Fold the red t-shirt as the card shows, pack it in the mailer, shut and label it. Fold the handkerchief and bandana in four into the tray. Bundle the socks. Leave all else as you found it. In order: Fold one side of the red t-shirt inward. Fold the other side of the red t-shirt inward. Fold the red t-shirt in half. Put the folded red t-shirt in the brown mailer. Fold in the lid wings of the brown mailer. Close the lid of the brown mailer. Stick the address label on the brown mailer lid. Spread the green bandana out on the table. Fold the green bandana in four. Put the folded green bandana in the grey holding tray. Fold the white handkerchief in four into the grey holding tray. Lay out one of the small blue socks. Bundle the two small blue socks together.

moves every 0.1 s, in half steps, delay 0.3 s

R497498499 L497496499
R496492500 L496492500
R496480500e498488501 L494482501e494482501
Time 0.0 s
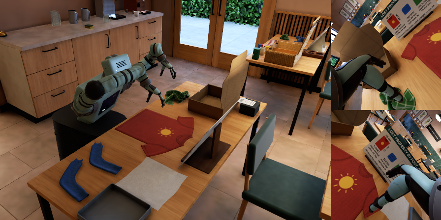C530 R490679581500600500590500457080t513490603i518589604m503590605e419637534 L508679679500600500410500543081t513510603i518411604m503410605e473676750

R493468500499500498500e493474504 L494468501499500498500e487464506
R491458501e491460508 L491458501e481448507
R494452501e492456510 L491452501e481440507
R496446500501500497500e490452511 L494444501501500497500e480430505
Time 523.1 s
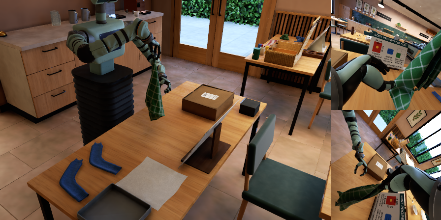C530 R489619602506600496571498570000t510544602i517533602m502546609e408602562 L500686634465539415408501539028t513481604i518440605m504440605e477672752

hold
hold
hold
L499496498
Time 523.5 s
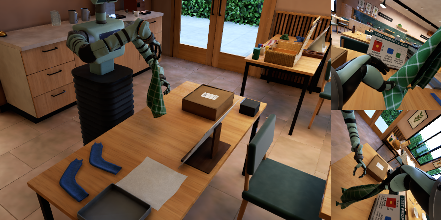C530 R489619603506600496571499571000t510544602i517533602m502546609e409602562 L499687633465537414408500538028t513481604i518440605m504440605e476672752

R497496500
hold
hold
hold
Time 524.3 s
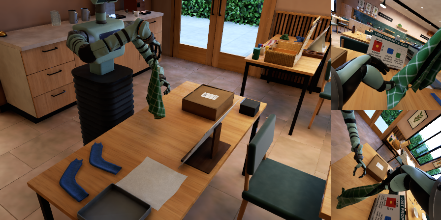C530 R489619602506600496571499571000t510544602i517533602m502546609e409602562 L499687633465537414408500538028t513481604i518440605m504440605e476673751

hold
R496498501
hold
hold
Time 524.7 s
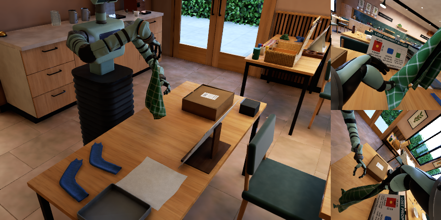C530 R489619602506600496571499571000t510544602i517533602m502546609e409602562 L499687633465537414408500538028t513481604i518440605m504440605e476673751

hold
hold
hold
R498496501
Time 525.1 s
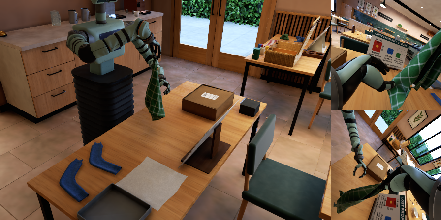C530 R489619602506600496571499571000t510544602i517533602m502546609e408602562 L499687633465537414408500538028t513481604i518440605m504440605e476673751

hold
hold
hold
hold
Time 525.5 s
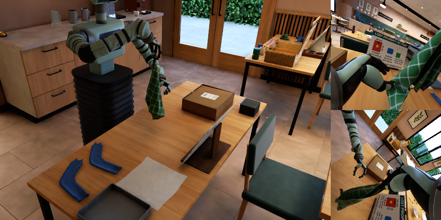C530 R489619602506600496571499571000t510544602i517533602m502546609e409602562 L499687633465537414408500538028t513481604i518440605m504440605e476673751

hold
hold
hold
hold
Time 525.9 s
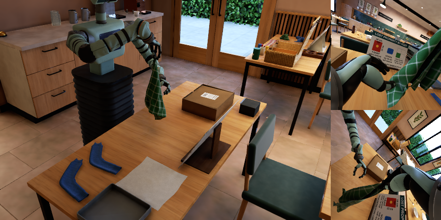C530 R489619602506600496571499571000t510544602i517533602m502546609e409602562 L499687633465537414408500538028t513481604i518440605m504440605e476673751

hold
hold
hold
hold
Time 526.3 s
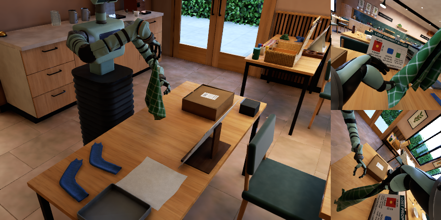C530 R489619602506600496571499571000t510544602i517533602m502546609e409602562 L499687633465537414408500538028t513481604i518440605m504440605e476673751

hold
hold
hold
hold
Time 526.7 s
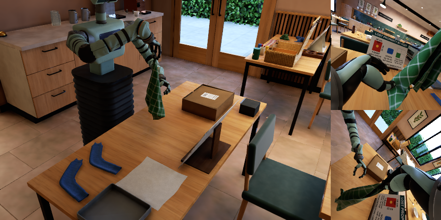C530 R489619602506600496571499571000t510544602i517533602m502546609e409602562 L499687633465537414408500538028t513481604i518440605m504440605e476673751

hold
hold
hold
hold
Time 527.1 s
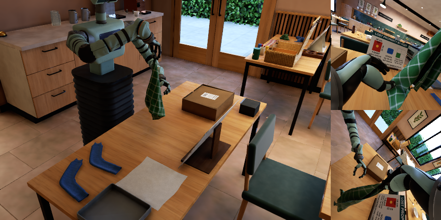C530 R489619602506600496571499571000t510544602i517533602m502546609e409602562 L499687633465537414408500538028t513481604i518440605m504440605e476673751

hold
hold
hold
hold
hold
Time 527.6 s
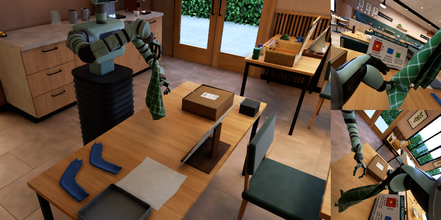C530 R489619602506600496571499571000t510544602i517533602m502546609e409602562 L499687633465537414408500538028t513481604i518440605m504440605e476673751

hold
hold
hold
hold
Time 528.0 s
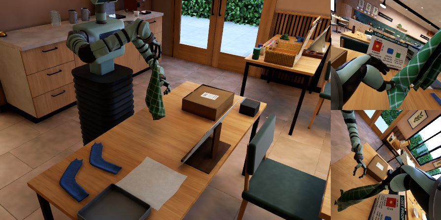C530 R489619602506600496571499571000t510544602i517533602m502546609e409602562 L499687633465537414408500538028t513481604i518440605m504440605e476673751

hold
hold
hold
hold
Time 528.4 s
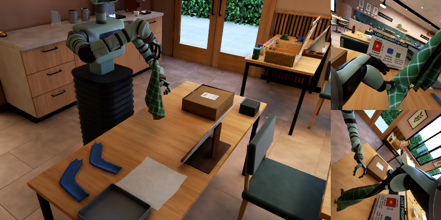C530 R489619602506600496571499571000t510544602i517533602m502546609e409602562 L499687633465537414408500538028t513481604i518440605m504440605e476673751

hold
L487492498503492500500
L474486491504484499500
L461482486504478499500
L456482483506472498500
L455484476507470499500e395538438
L457488469507474499500e419524438
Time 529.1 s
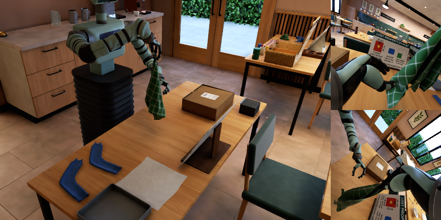C530 R489619602506600496571499571000t510544602i517533602m502546609e409602562 L496685632472539413405500531028t513481604i518440605m504440605e464679747

L464494465504484499500e456512450
L471500461e490504461
L480510462e510500469
L485516465e519498476
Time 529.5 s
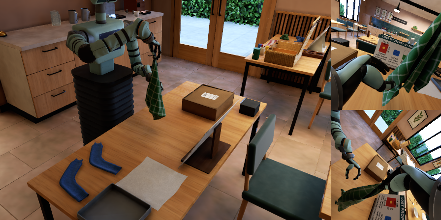C530 R489619602506600496571499571000t510544602i517533602m502546609e409602562 L487683626490544411401499511028t513481604i518440605m504440605e447685734

L489516472e520496480
L494512481e517496485
L496506490e509498492
Le503500497
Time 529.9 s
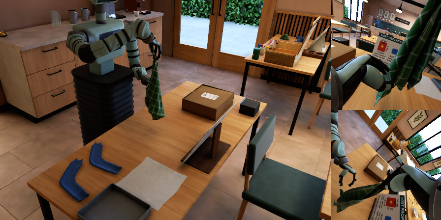C530 R489619602506600496571499571000t510544602i517533602m502546609e409602562 L483686617491544411401500510028t513481604i518440605m504440605e449685729

hold
hold
hold
hold
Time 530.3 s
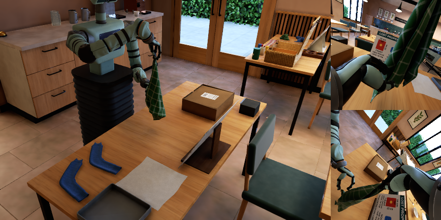C530 R489619602506600496571499571000t510544602i517533602m502546609e409602562 L482688615491544411401500510028t513481604i518440605m504440605e450685728

L501498504
hold
hold
hold
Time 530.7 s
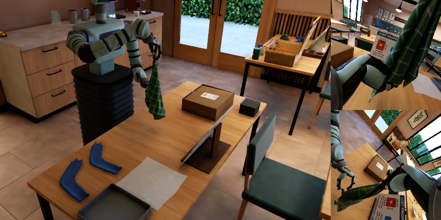C530 R489619602506600496571499571000t510544602i517533602m502546609e409602562 L483688615491544411401500510028t513481604i518440605m504440605e451685728

hold
hold
hold
hold
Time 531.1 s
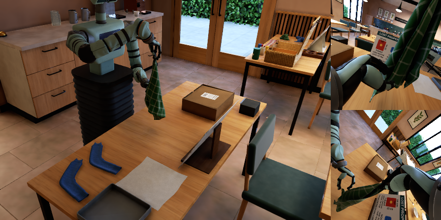C530 R489619602506600496571499571000t510544602i517533602m502546609e409602562 L483688615491544411401500510028t513481604i518440605m504440605e451685728

hold
L495500486
L492504470
L487508467e494500468
L482512473e490500474
L485508486e492500485
Ri497485490 Le499498496
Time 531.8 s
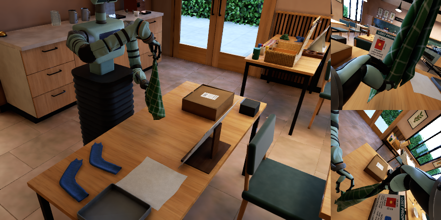C530 R489619602506600496571499571000t510544602i517533602m502546609e409602562 L481689610491544411401500510028t513481604i518440605m504440605e449685723

hold
hold
hold
hold
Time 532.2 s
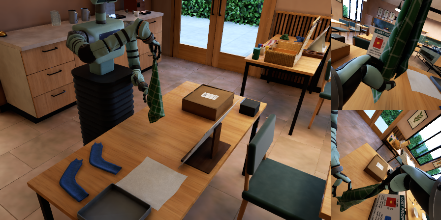C530 R489619602506600496571499571000t510544602i517533602m502546609e409602562 L479690608491544411401500510028t513481604i518440605m504440605e448684721

hold
hold
hold
hold
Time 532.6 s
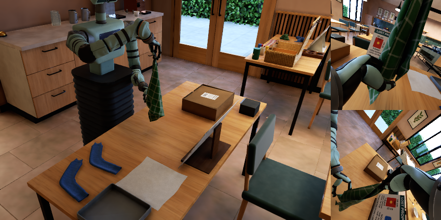C530 R489619602506600496571499571000t510544602i517533602m502546609e409602562 L480691608491544411401499510028t513481604i518440605m504440605e448684721

hold
hold
hold
hold
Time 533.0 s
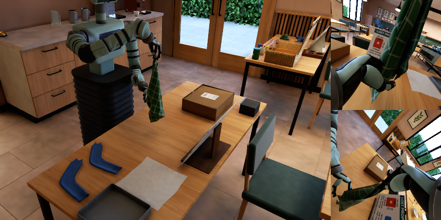C530 R489619602506600496571499571000t510544602i517533602m502546609e409602562 L480691608491544411401500510028t513481604i518440605m504440605e448684721

hold
hold
hold
hold
hold
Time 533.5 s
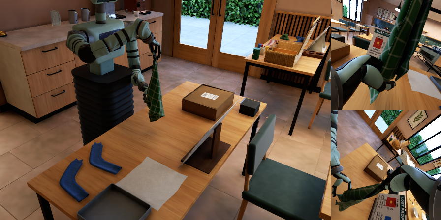C530 R489619602506600496571499571000t510544602i517533602m502546609e409602562 L480691608491544411401500510028t513481604i518440605m504440605e448684721

L501496502t500499500i500501500m500502500
Lt500496500i500504500m500505500
L504498502
Li500504500m500505500
L501498502t500497500i500504500m500505500
L503496503i500504500m500505500
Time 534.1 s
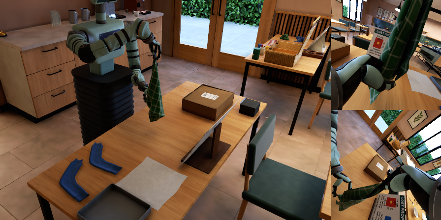C530 R489619602506600496571499571000t510544602i517533602m502546609e409602562 L480691607491544411401500510022t513478604i518443605m504444605e449684721

L504496502t500497500i500504500m500505500
Lt500497500i500504500m500505500
L501498502t500497500i500504500m500505500
L503496503t500497500i500504500m500505500
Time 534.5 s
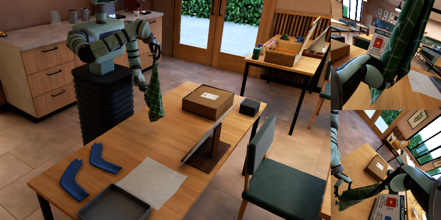C530 R489619602506600496571499571000t510544602i517533602m502546609e409602562 L481690607491544411401500510015t513476604i518447605m504449605e449684721

L503496503t500497500i500504500m500505500
L504498502t500496500i500504500m500505500
Li500505500m500505500
L501496502t500496500i500505500m500505500
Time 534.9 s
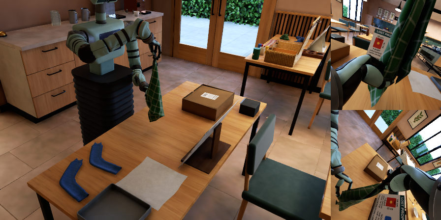C530 R489619602506600496571499571000t510544602i517533602m502546609e409602562 L482690607491544411401500510006t513473604i518452605m504455605e450684721

L501496502t500496500i500505499
Lt500496500i500505498
Lt500494500i500504499
hold
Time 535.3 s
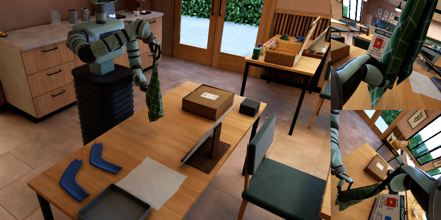C530 R489619602506600496571499571000t510544602i517533602m502546609e409602562 L482690607491544411401500510000t513470604i518457606m504460606e450684721

Lt501486495i499508497m500506496
Lt503472486i498517491m501511493
Lt505463478i496524486m502514491
hold
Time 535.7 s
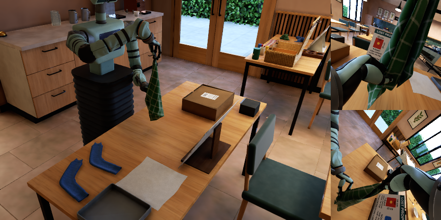C530 R489619602506600496571499571000t510544602i517533602m502546609e409602562 L482690607491544411401500510000t513468606i518458605m504460607e450684721

Lm502512492
Lt504467480
hold
hold
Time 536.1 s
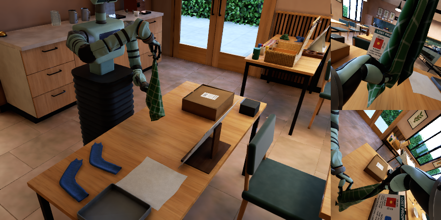C530 R489619602506600496571499571000t510544602i517533602m502546609e409602562 L482690607491544411401500510000t514464604i518459605m503463605e450684721

hold
hold
hold
hold
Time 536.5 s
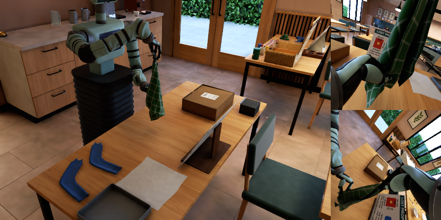C530 R489619602506600496571499571000t510544602i517533602m502546609e409602562 L482690607491544411401500510000t514465604i518459605m503463605e450684721

R496498498500504500500 L506494510503500497500
R493500492500508500500 L516488521509504495500
R490502485502514499500 L525484529515508492500e552492523
R488504481502518499500 L532480536519512488500e575484528
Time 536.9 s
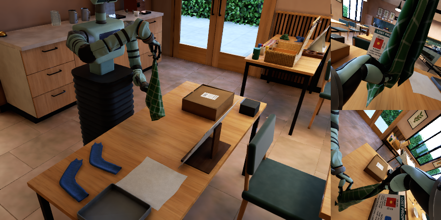C530 R489619602506600496571499570000t510544602i517533602m502546609e408602562 L483690607491545411401500510000t514465604i518459605m503463605e451684721

R489506478500520500500 L537474542522514486500e580478531
R487508477502524499500 L541470544525514486500e576474529
R486510475502526499500 L542468545528514486500e573470526
R486510475502524499500 L541466544526516485500e571464523
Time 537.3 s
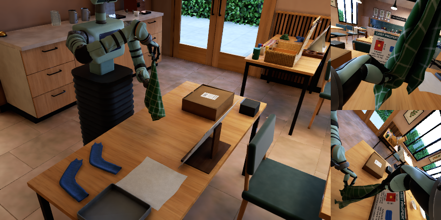C530 R487620598506600496579498562000t510544602i517533602m502546609e403602559 L489688614489556418402505517000t514464604i518459605m503463605e465681727

R486512478500524497500 L540464542527516485500e569460522
R487518479499526498500 L538462541527514485500
R488522481500526500500 L539458538528516486500
R491524484502526499500 L539454535528516486500
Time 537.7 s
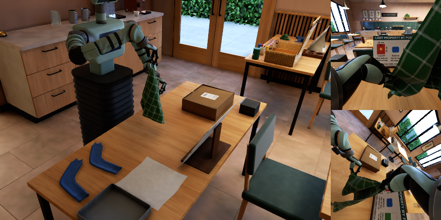C530 R484624591507600496590496543000t510544602i517533602m502546609e396603557 L499680626488575434406512532000t514464604i519459605m503463605e480674733

R492526488502526499500 L538452534528516483500i496524486
R492528491502526499500 L535448531528516483500
R495534491502526499500 L532446528529514485500
R496536495502526499500 L531444523529514485500
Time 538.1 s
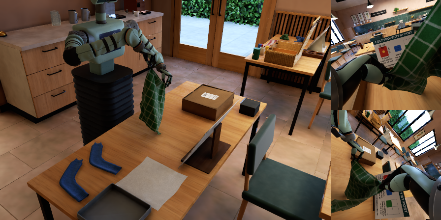C530 R482629587506600496596495526000t510544602i517533602m502546609e391604556 L507673633490586451411515544000t514463604i519458605m504464604e494663736

R497536497500526497500i497484490 L528442520529516485500e550430490
R500538500500526497500 L527440519528516486500
R501536504502524499500 L524442516525514486500
R501534504502522499500i497483489 L519450513523514487500
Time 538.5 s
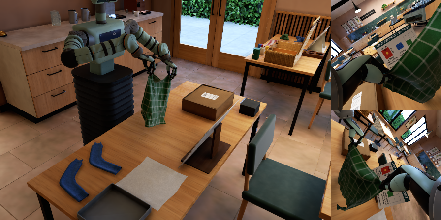C530 R481638585507600496600493503000t511544602i517534602m502546609e389607555 L516660640498597474420514559000t513463604i518458605m504464604e505649734

R501526504499518498500 L514460509520510490500
R500518506499512498500 L509468508515506492500
R498508504 L504480505507504496500
R498500501500502500500
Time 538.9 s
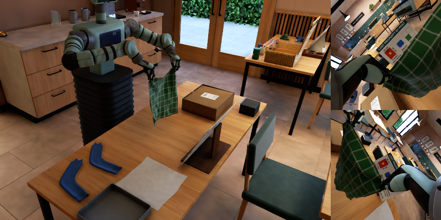C530 R482646586507600495599492487000t510544602i517534602m502546609e391610556 L521650643506599492428510568000t513463604i518458605m504464604e511637731

hold
L498498501
hold
hold
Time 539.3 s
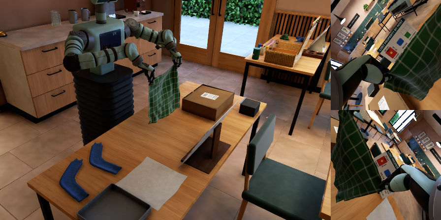C530 R482648586507600495598492484000t510544602i517534602m502546609e391611556 L522648644507600495429509570000t513463604i518458605m504464604e512635730

L497498500
hold
L496498501
hold
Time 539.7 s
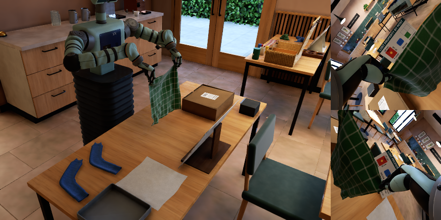C530 R482648586507600495598492484000t510544602i517534602m502546609e391611556 L522648643507600495429509570000t513463604i518458605m504464604e512635730

hold
hold
hold
hold
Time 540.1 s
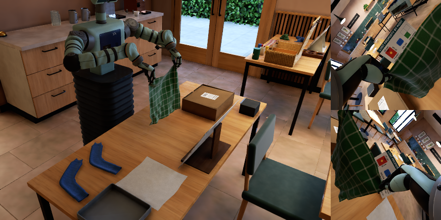C530 R482648586507600495598492484000t510544602i517534602m502546609e391611556 L521648643507600495429509570000t513463604i518458605m504464604e512635730

hold
hold
hold
hold
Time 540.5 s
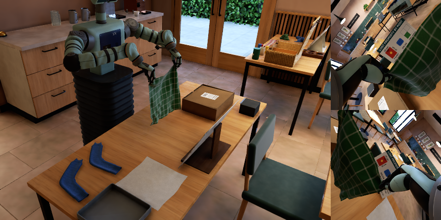C530 R482648586507600495598492484000t510544602i517534602m502546609e391611556 L521648643507600495429509570000t513463604i518458605m504464604e512635730

hold
hold
R478518493501500502500 L479516492501500502500
R456538483503500503500 L459538483503500503500
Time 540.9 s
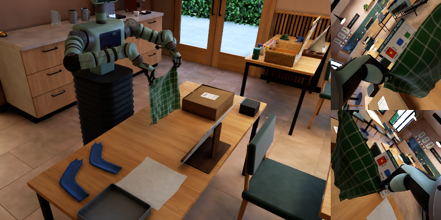C530 R482648586507600495598492484000t510544602i517534602m502546609e391611556 L521648643507600495429509570000t513463604i518458605m504464604e512635730

R448544477503500503500 L452542478503502503500
R453542477503500503500 L456540480503502503500
R480536480503500503500 L480536483503500503500
R509532486501500504500 L509534486
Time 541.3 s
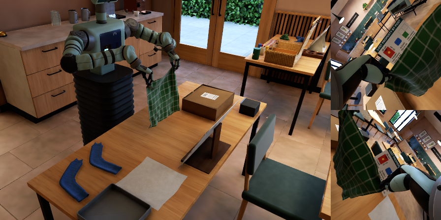C530 R475655583505600496599494484000t510544602i517534602m502546609e383614555 L515655640505600496429507570000t513462604i518458605m504464604e511639727

R531540484 L531542484501500502500
R543552476501500502500 L541552477
R549560468500500500500 L549560471
R553562464497500497500 L553562464497500497500
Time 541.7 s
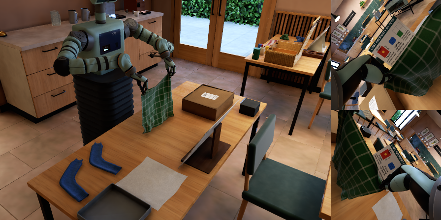C530 R474663579503600498599496484000t510544602i517534602m502546609e382618555 L514663636504600498429504570000t513462604i518458606m504464604e508643724

R555562462496500495500 L556562461496500495500
R556562461495500494500 L556562461495502494500
R559562461495500491500 L558560463493500492500
R559560461495502491500 L561560463493500492500
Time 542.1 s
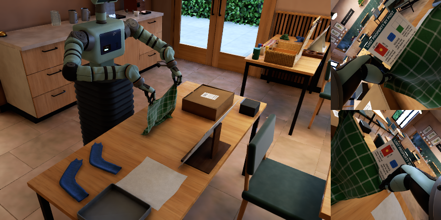C530 R486677571503600498599497484000t510544602i517534602m502546609e391628559 L525677629504600498429504570000t513462604i518458606m504464604e506647719

R559560461492502491500 L561560463493500492500
R558560463491500489500 L558560463494500490500
R552554465492500488500 L553554464492500488500
R547546469492500488500 L547546469491500489500
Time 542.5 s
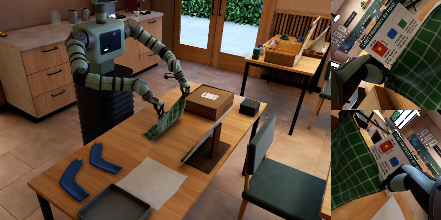C530 R499691562507600495598492484000t511544602i517534602m502546609e402636565 L539691620508600495429509570000t513462604i518458605m504464604e503649710

R537534475492500491500 L536534477491500489500
R527524485493502492500 L525524486495500491500
R513510494 L513510494498500494500
hold
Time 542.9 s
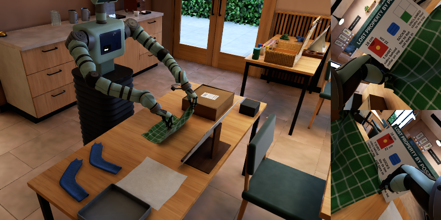C530 R511704554514599491598484485000t511545602i517534602m502546609e414641574 L551704612514599490430517569000t513463604i518458605m504464604e499648698

R500494503499500498500
R498494504
hold
hold
